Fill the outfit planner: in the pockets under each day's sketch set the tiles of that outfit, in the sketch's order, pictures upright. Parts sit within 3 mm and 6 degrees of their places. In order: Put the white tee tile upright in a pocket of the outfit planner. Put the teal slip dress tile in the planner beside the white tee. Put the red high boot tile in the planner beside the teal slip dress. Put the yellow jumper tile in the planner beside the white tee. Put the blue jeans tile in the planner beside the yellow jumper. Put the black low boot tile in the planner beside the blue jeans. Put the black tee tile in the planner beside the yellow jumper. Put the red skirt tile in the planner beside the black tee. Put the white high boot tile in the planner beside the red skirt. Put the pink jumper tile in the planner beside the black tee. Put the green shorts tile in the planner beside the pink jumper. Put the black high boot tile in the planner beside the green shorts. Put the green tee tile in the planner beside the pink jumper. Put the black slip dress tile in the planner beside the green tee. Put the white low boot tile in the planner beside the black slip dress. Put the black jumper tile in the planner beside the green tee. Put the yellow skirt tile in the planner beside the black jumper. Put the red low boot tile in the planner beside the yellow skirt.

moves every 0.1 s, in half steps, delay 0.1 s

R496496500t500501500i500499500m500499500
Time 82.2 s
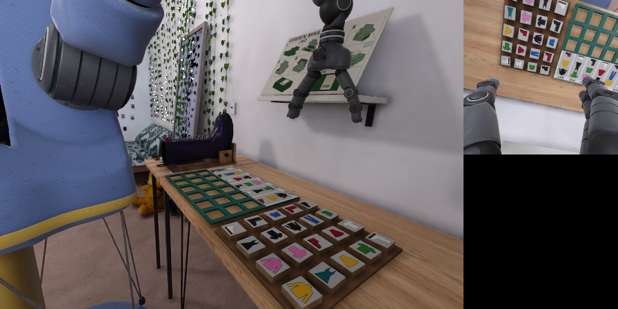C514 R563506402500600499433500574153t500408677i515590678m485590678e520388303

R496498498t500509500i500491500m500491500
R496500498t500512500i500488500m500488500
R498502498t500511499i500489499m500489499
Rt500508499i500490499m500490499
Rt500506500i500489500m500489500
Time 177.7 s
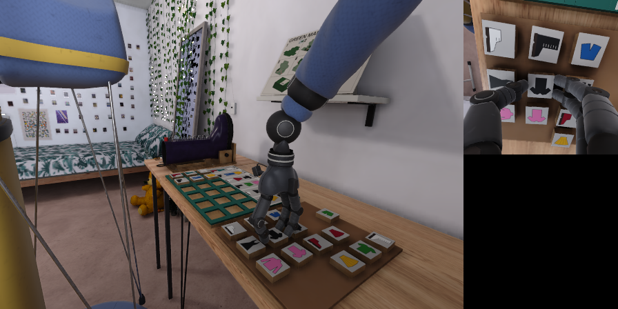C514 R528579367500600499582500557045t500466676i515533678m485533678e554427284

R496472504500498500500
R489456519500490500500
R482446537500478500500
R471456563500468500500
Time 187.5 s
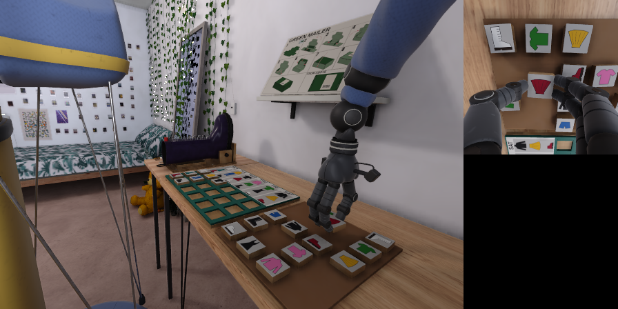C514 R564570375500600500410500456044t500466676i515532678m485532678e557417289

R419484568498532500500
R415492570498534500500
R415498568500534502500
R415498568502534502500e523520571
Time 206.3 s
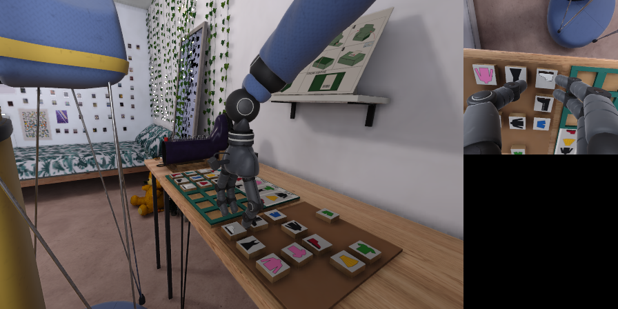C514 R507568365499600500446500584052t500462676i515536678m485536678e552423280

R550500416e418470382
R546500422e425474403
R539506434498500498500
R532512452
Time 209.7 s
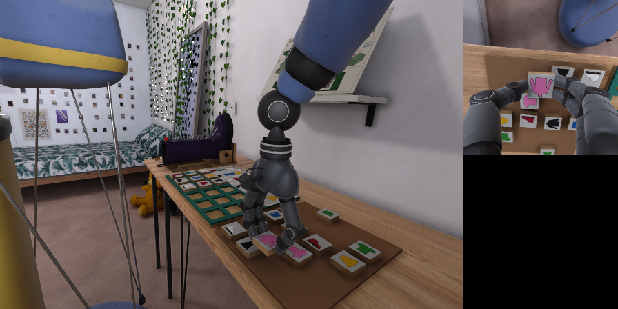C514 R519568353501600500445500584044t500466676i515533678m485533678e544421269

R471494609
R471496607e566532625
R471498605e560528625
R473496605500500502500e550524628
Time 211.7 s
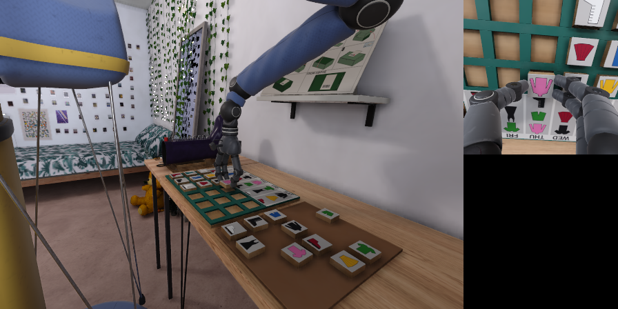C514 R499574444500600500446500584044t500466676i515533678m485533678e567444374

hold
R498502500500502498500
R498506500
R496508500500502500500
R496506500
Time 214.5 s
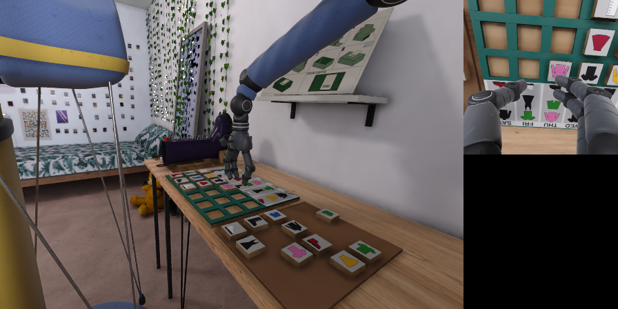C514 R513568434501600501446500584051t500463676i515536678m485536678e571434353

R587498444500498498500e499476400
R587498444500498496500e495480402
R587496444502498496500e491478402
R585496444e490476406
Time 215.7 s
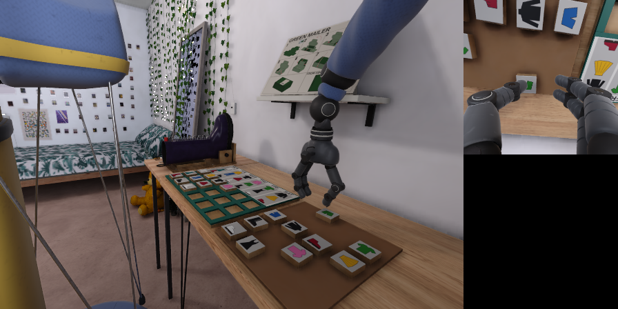C514 R570569398505600504442500582051t500463676i515536678m485536678e563423304

R521516483e496506490
R506516494
hold
R496500500
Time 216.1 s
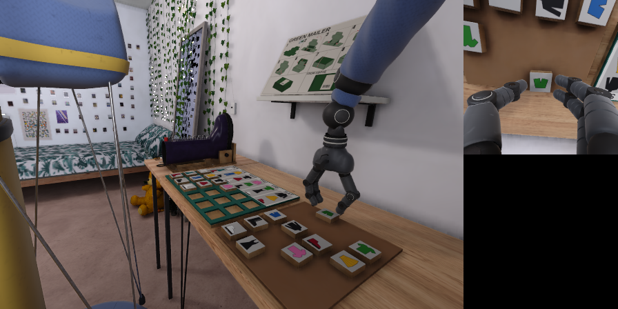C514 R574573395506600504442500581051t500463676i515536678m485536678e563424303

hold
hold
R498504502500498498500
R498514502
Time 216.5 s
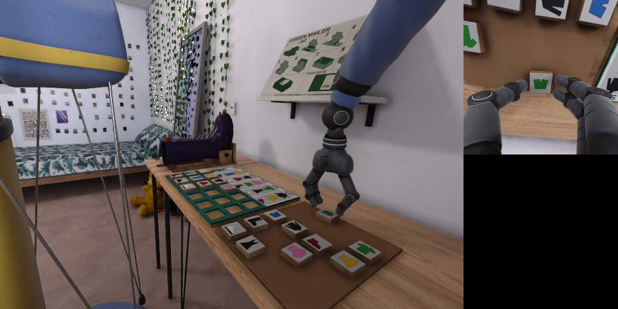C514 R574573395506600504442500581051t500463676i515536678m485536678e563424303

R498520502
R498522502
R498518502
R498512500
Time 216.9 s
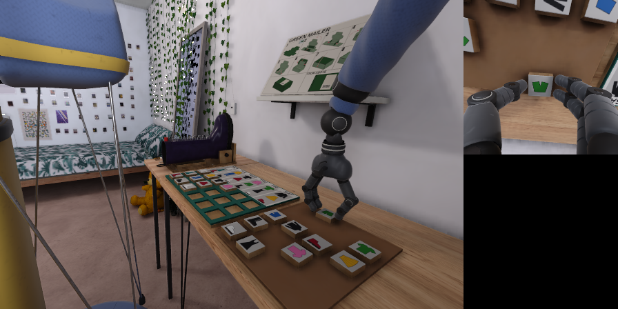C514 R574578395507600504441500581051t500463676i515536678m485536678e563426305

hold
R496498500
hold
hold
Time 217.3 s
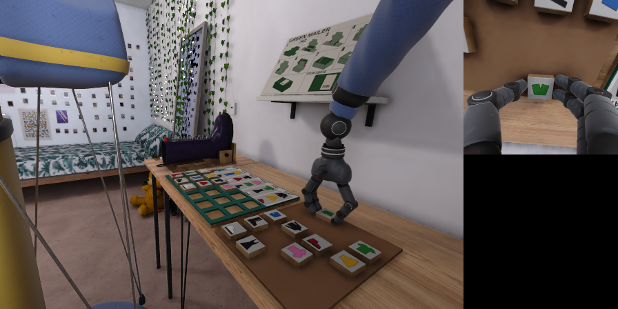C514 R574579395507600504441500581051t500462676i515536678m485536678e563427305

hold
Rt500503500i500497500m500496500
Rt500504500i500496500m500495500
Rt500504500
Rt500499500i500500501m500501500
Rt500507498i500495499m500494498
Rt500516496i500489497m500488497
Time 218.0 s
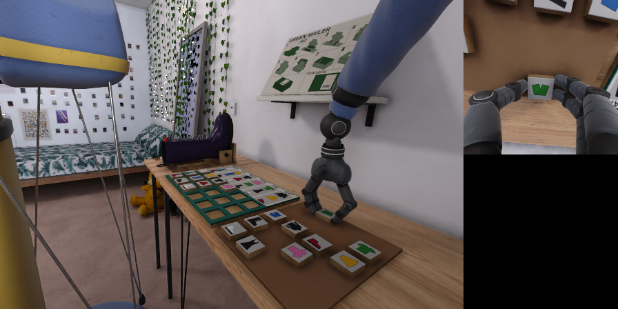C514 R574579395507600504441500581048t500464676i515535678m485534678e563427305

R498496500t500522494i500484496m500483496
R498486500
R496472502t500521494i500483496m500482496
R480456507
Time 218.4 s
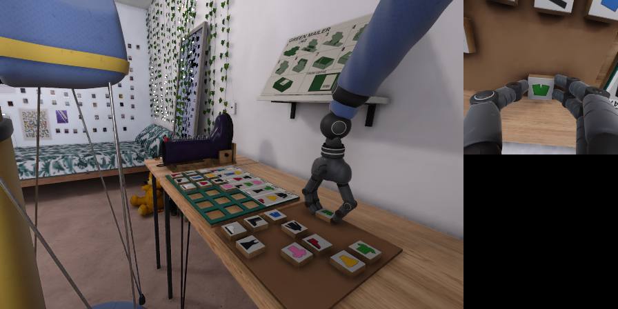C514 R574578395507600505441500581044t500466676i515533678m485533678e563426304

R463448514
R435456525498502502500e507488514
R414472536e512500533
R402488543498502502500e514510545
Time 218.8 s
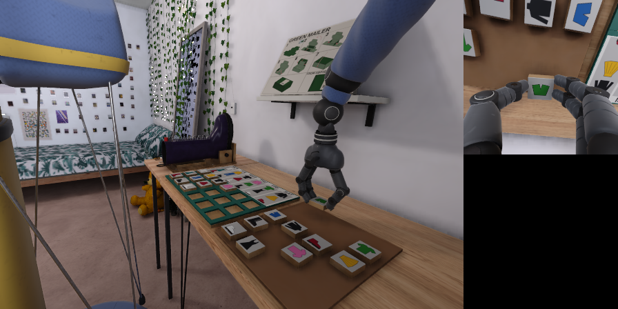C514 R564569400506600504442500581044t500466676i515533678m485533678e564424307

R400496543498502502500e514518549
R400498541498502504500e515518553
R400498541e513520561
R400496541e511522568
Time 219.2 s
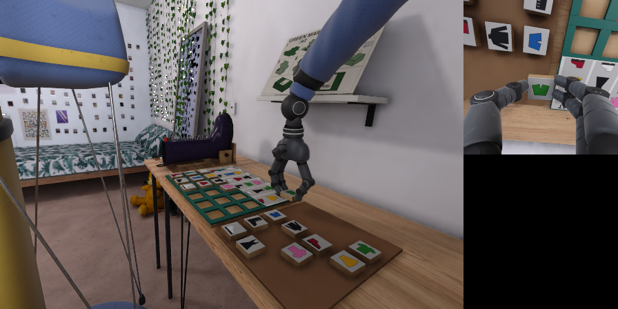C514 R543568409505600503443500582044t500466676i515533678m485533678e568427319

R400498541498502502500e511526572
R402498541e510526578
R400498543498502502500e510526582
R400498543498502504500e504528588
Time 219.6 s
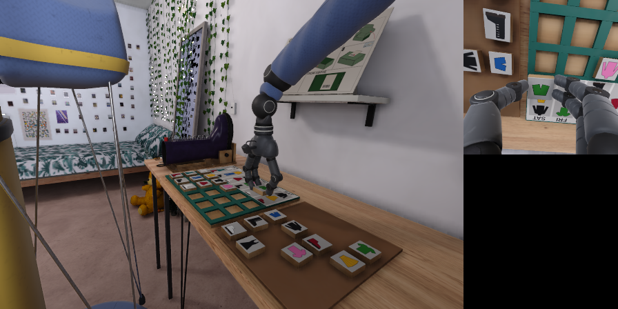C514 R522568418504600502444500583044t500466676i515533678m485533678e570433338

R400498541e500530590
R400496541e496530594
R402498541498502502500e493532596
R406502538e487534597
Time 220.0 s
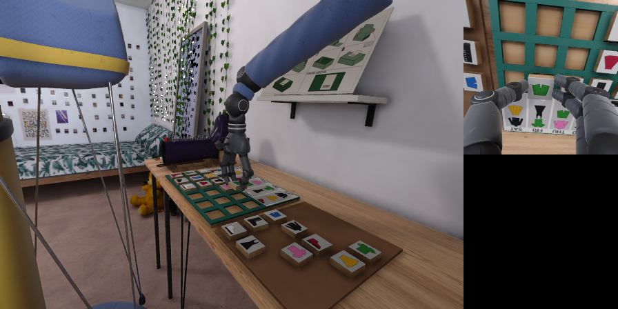C514 R500568427502600501445500583044t500466676i515533678m485533678e569440361

R416506534498502502500e484532585
R435514527e487528561
R455522518500502502500
R476522507
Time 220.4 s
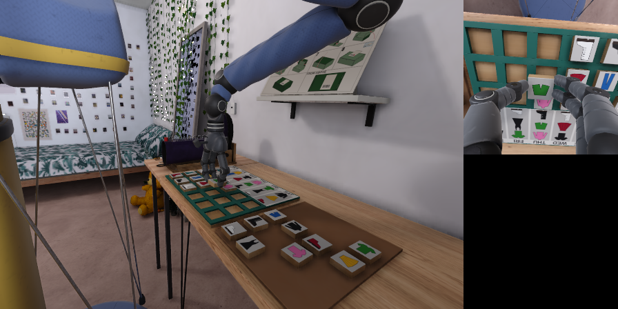C514 R484571434501600500446500584044t500466676i515533678m485533678e566447377

R492516502500500502500
R498510500
hold
hold
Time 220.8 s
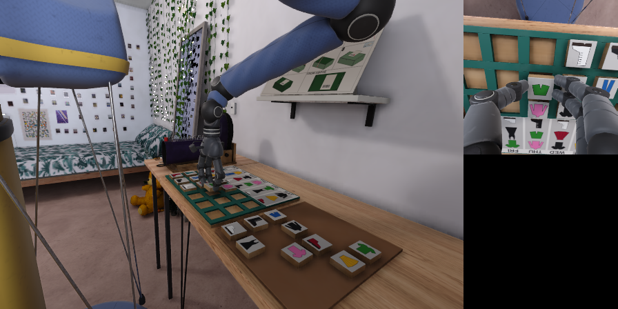C514 R483574434500600500446500584044t500466676i515533678m485533678e565449377

hold
R498500500
R500504498
R500508498
R498506498
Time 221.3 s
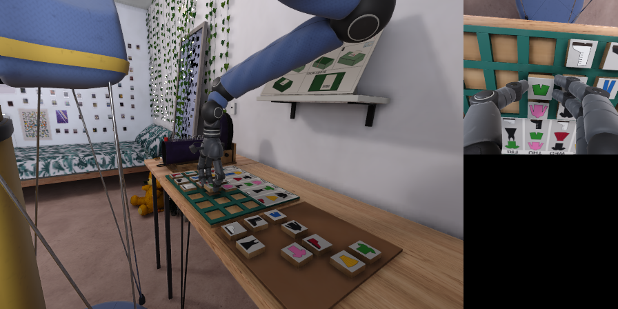C514 R483575434500600500447500585044t500466676i515533678m485533678e565450376

R496506500
R498506500
R498504500
R498502500
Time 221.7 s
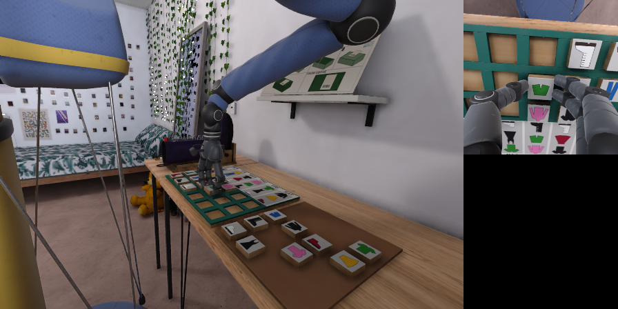C514 R483577434500600500446500584044t500466676i515533678m485533678e565451376

hold
hold
Rt500516496i500488497m500487497
Rt500505499i500496499m500495499
Rt500499500i500501500m500501500
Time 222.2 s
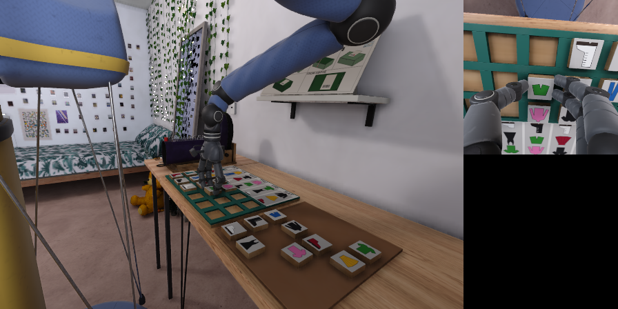C514 R483578434500600500446500584046t500465676i515534678m485533678e565451376

Rt500498500i500502500m500502500
Rt500498500i500502500m500502500
hold
Rm500501500
R496488500m500501500
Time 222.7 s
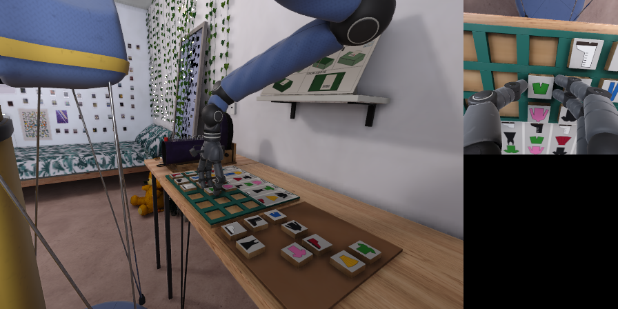C514 R483578434500600500446500584050t500463676i515536678m485535678e565451376

R498476498
R507462486m500501500
R521456469t500499500e516460459
R535464444498502500500
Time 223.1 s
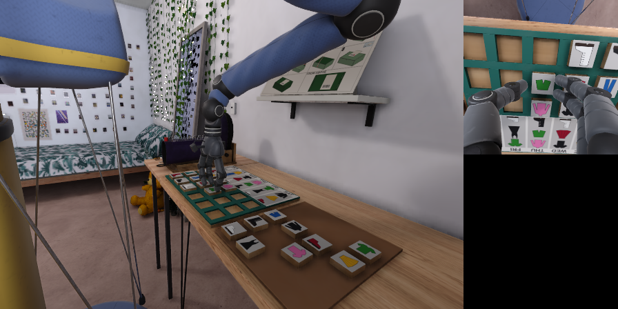C514 R485571431500600500447500584051t500463676i515536678m485536678e567446372

R549478426
R554490417500502500500
R556496415500504500500i500501500e506470364
R554498415
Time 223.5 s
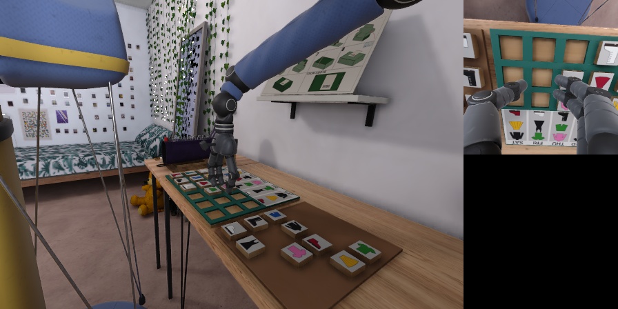C514 R497568413500600500448500586051t500462676i515536678m485536678e570439346

R554496417500502498500
R554498417500504498500
R554498417e476468367
R550502424500502500500e472468379
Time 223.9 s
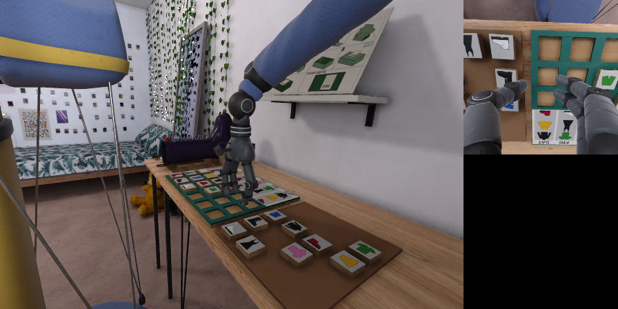C514 R509568395500600500450500587052t500462676i515537678m485536678e566433317

R545504434500504500500e471472397
R536510446e472484423
R526514461
R511516481500502500500
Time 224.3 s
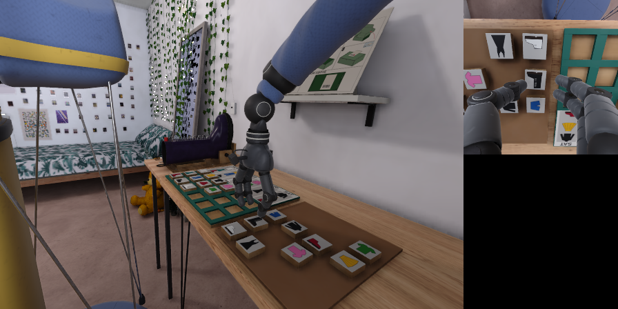C514 R518571383500600500452500587052t500462676i515537678m485536678e561429300

R502514496
R498508500
hold
hold
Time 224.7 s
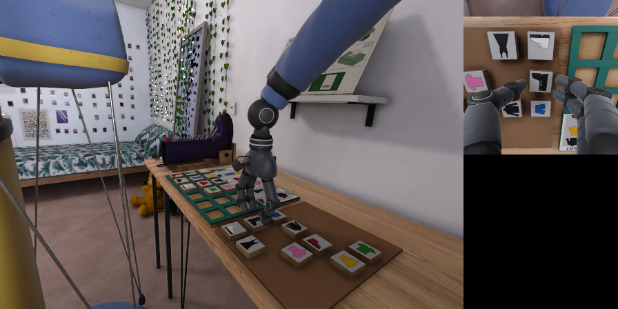C514 R518573382500600500452500588052t500462676i515537678m485536678e560430299

R498504500
R498512502
R498520502
R498522500
R498518500500500498500
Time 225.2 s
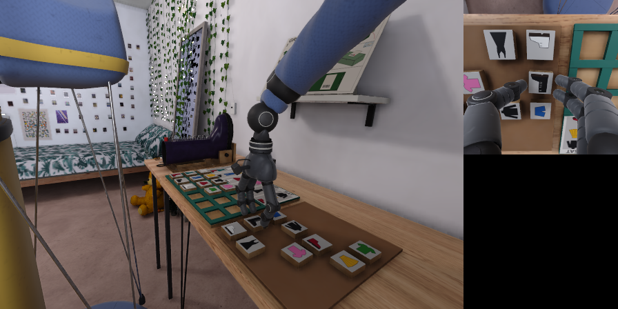C514 R518577382500600500452500588052t500462676i515537678m485536678e561432300

R498510500
R496504500
hold
hold
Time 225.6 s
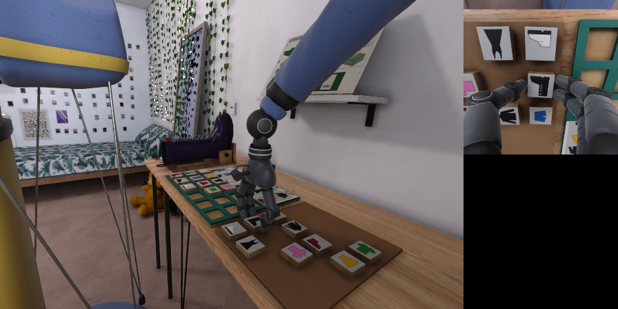C514 R518579382500600500452500588052t500462676i515537678m485536678e561434301

hold
Rt500505500i500496500m500495500
hold
Ri500496500m500495500
Ri500498500m500497499
Rt500512497i500492498m500491498
Rt500520494i500486497m500485496
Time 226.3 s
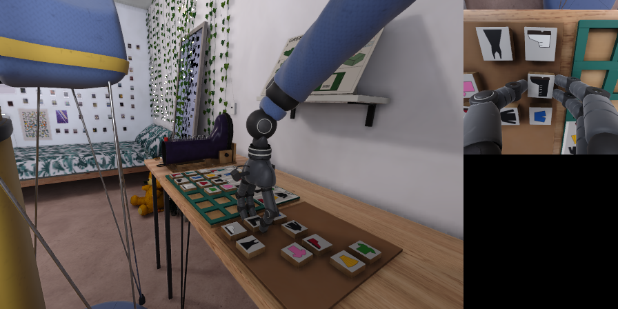C514 R518579382500600500452500588047t500465677i515534678m485534678e561434301

R498492500t500522493i500484496m500483495
R498480500t500522493i500483496m500482495
R490464506
R477450519
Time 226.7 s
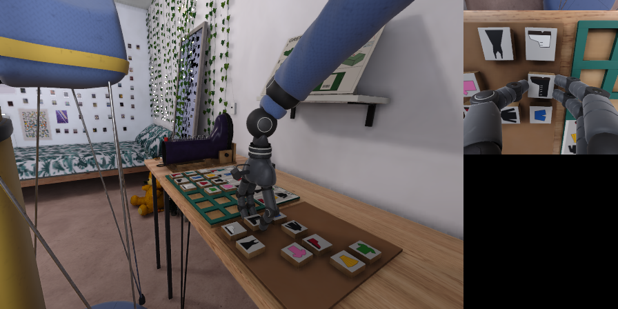C514 R518577382500600500452500588044t500467676i515533678m485533678e561432300

R458452538e518494545
R435466557498498500500e530510587
R421482570498496500500e531526615
R417494572e524538625
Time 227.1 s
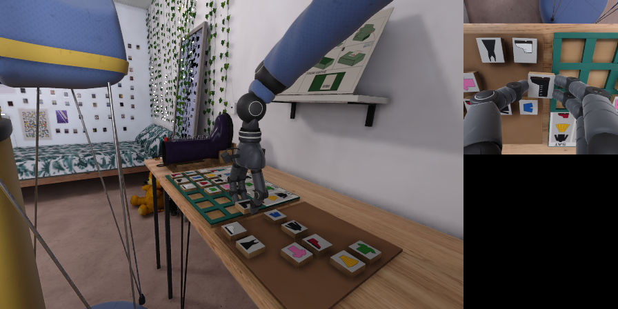C514 R508568392501600500451500587044t500467676i515533678m485533678e566434318

R415498570500498500500e516540629
R417498570500498500500e510536634
R417496570e503534638
R417496572500498502500e492534635
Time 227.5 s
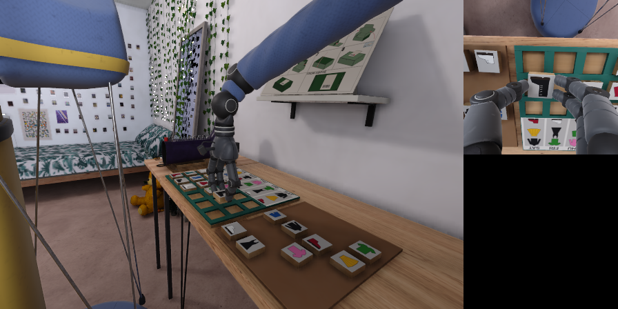C514 R490568407501600500450500587044t500467676i515533678m485533678e569443350

R419500568500496502500e484534627
R425504564500496500500e480532619
R438510551
R454518538500498500500
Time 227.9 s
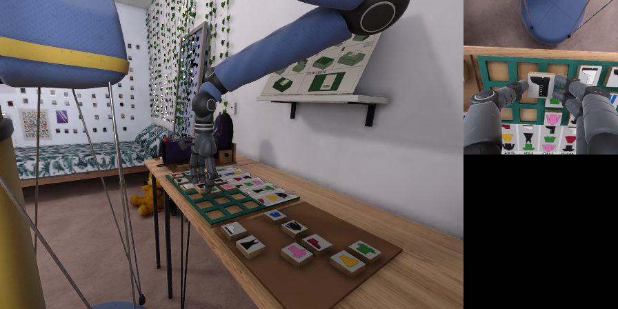C514 R474569422500600500448500585044t500467676i515533678m485533678e564450378

R471522521
R488520509
R498514500
R498506500
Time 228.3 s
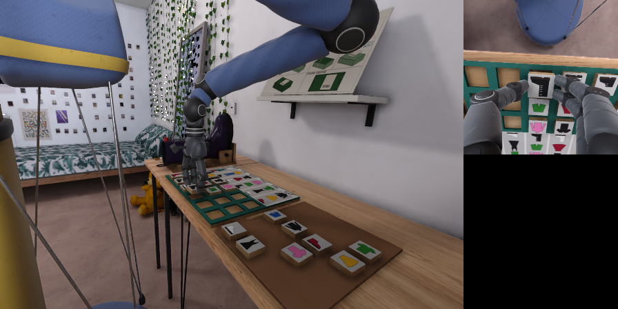C514 R470574426500600499447501585044t500467676i515533678m485533678e562455382

hold
hold
R498496500
R498498498500498500500
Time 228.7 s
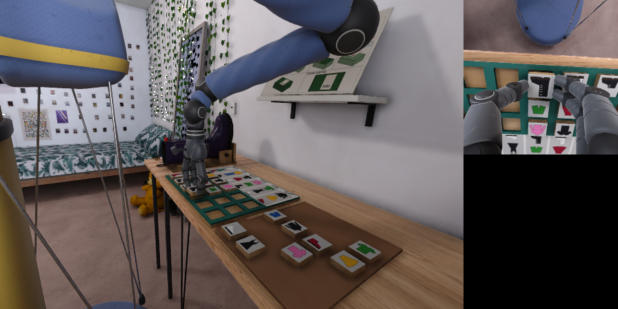C514 R470575426500600500447500585044t500467676i515533678m485533678e562455382

R498502498
R498506498500498500500
R498506500
R498506500
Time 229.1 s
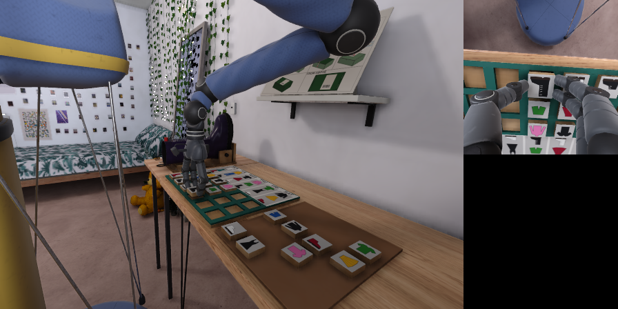C514 R470576426500600500446500584044t500467676i515533678m485533678e562456381

R498506500
R496506500
R496504500
hold
